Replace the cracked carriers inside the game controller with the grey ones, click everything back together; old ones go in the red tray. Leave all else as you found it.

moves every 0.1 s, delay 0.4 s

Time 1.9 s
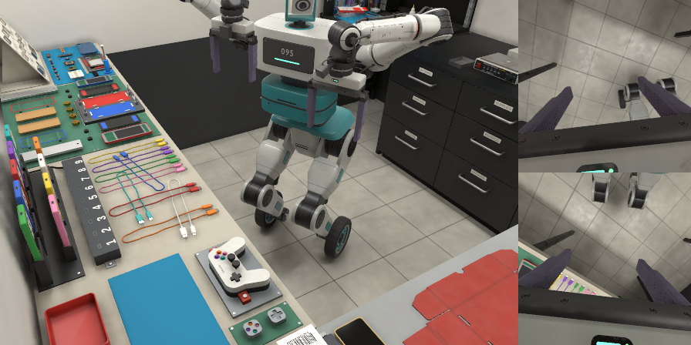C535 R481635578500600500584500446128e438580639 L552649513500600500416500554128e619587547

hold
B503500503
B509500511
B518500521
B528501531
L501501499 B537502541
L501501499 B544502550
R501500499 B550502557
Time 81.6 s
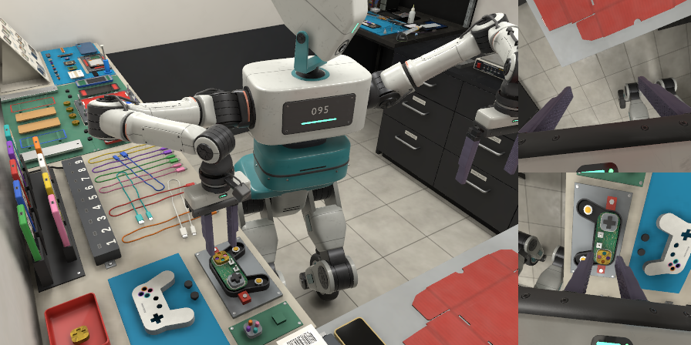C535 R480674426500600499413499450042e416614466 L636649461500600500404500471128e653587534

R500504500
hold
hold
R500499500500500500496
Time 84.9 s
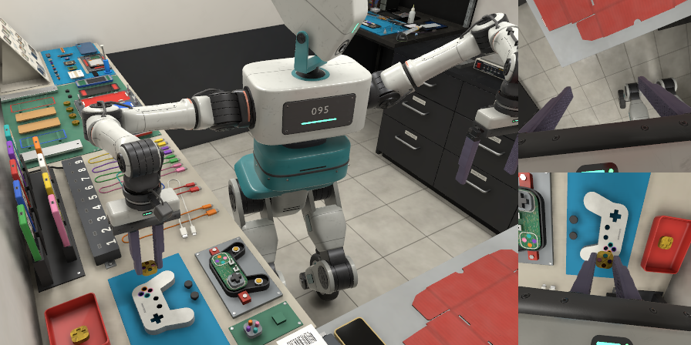C535 R438671405491599495413490451031e410620473 L636649461500600500404500471128e653587534

R469504482
R478507487498499503500
R488512493
R496515497
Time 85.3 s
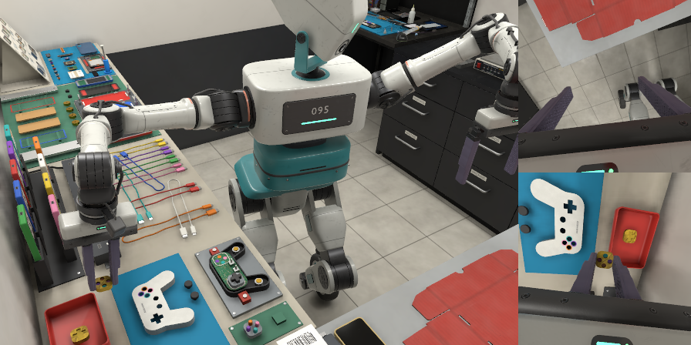C535 R420670396487599493414485452031e411619472 L636649461500600500404500471128e653587534

R499510499
hold
hold
hold
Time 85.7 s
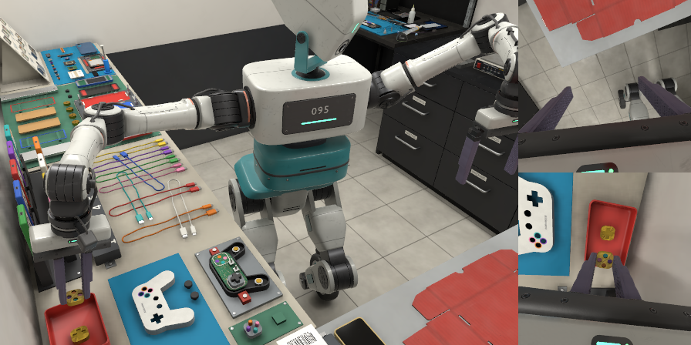C535 R410675390483598491415481451031e412620470 L636649461500600500404500471128e653587534

R499508498
R498517496
R497521497
R497520498
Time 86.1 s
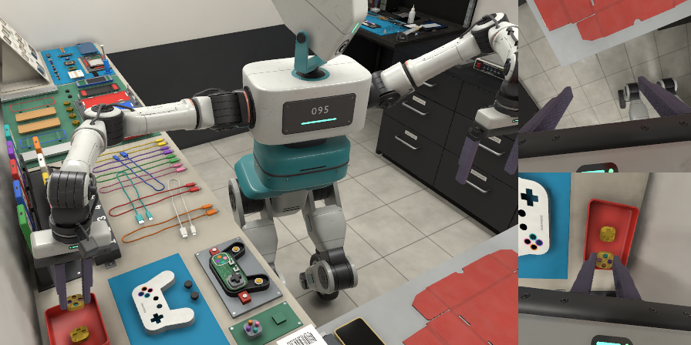C535 R410676390483598490415481451031e412620470 L636649461500600500404500471128e653587534

R497516498
R498510499
R499505500
R500501500500500500510
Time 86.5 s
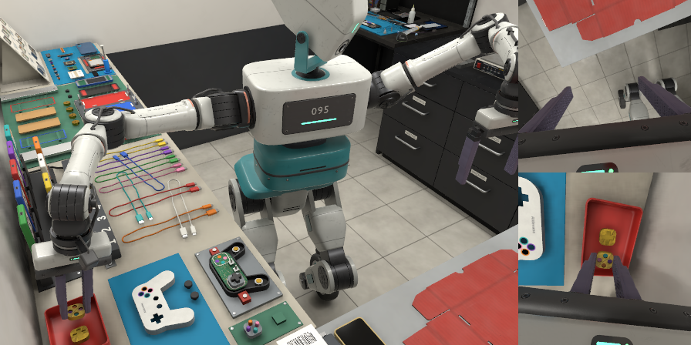C535 R408684389483598491415481451031e412622469 L636649461500600500404500471128e653587534

R500500500500500500507
hold
hold
hold
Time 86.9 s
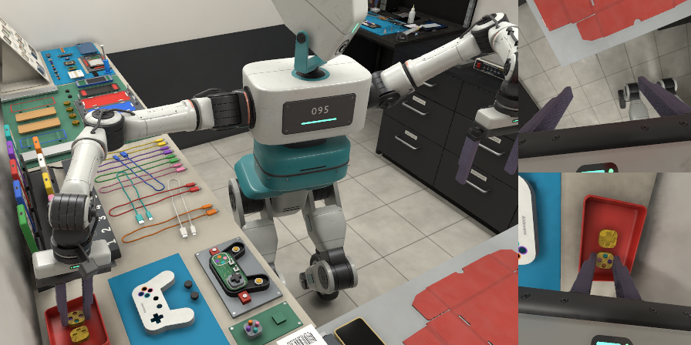C535 R408687388483598490415481451031e412623469 L636649461500600500404500471128e653587534

hold
hold
hold
R502491500
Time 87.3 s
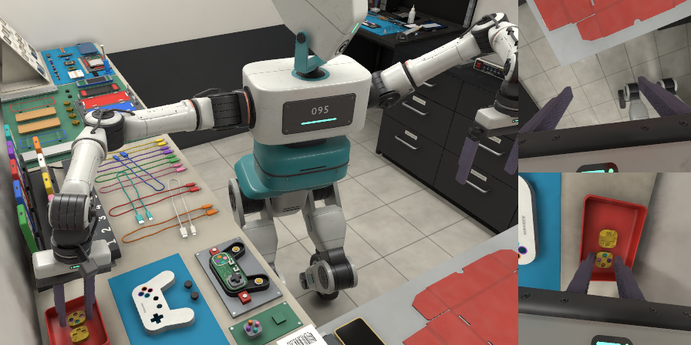C535 R408687388483598490415481451038e412623469 L636649461500600500404500471128e653587534

R503481501
R504476502
R504477503e501491501
R503477501
R504478500500500500504
R511485500501500499500
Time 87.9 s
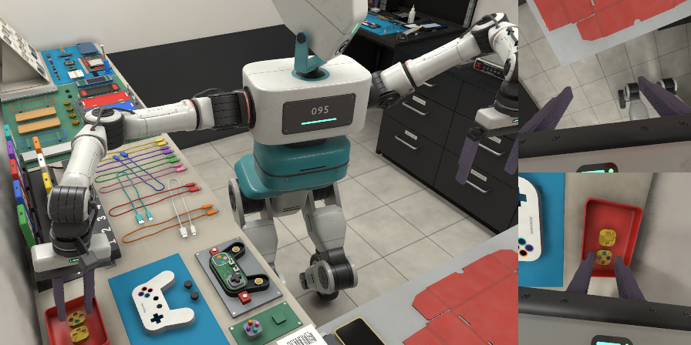C535 R409680389483598490415481451038e412622470 L636649461500600500404500471128e653587534

R521492498
R535497497501500498500
R546500496502500497500
R551501496502500497500
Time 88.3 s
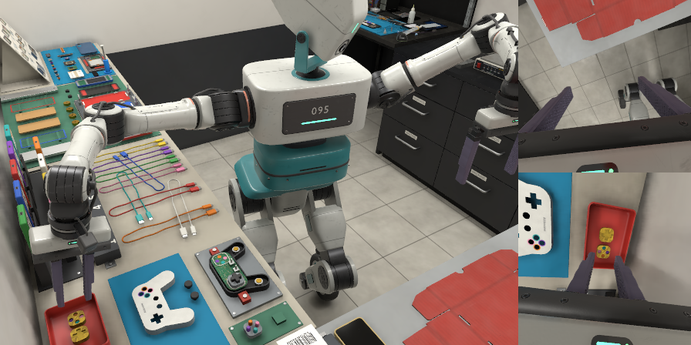C535 R411672389483598490415481451041e413619469 L636649461500600500404500471128e653587534

R554501496502500497500
R554500496502500497500e519489483
R554500495501500497500
R554500495501499496500
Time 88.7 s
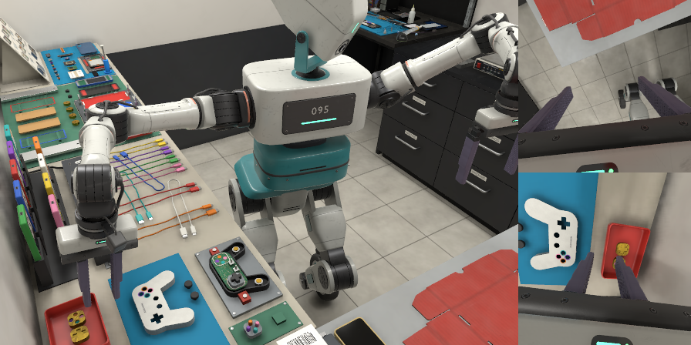C535 R431671387487599493414485451042e418615463 L636649461500600500404500471128e653587534

R555500496502499496500
R554500496502500497500
R554500496502500497500
R554500495501500496500
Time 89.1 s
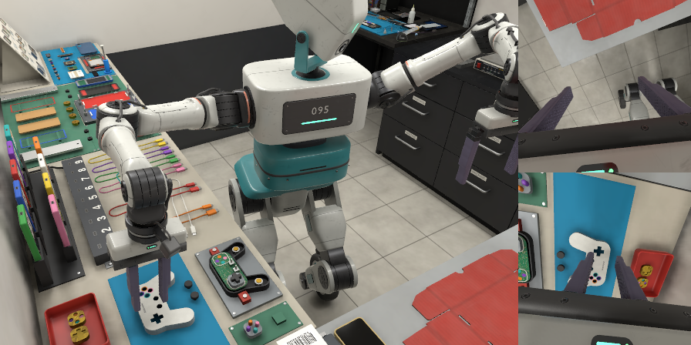C535 R452671386491599495414489451042e424612458 L636649461500600500404500471128e653586534

R553500495501500496500e532494484
R548501496501499497500
R541502497501499497500
R528509497
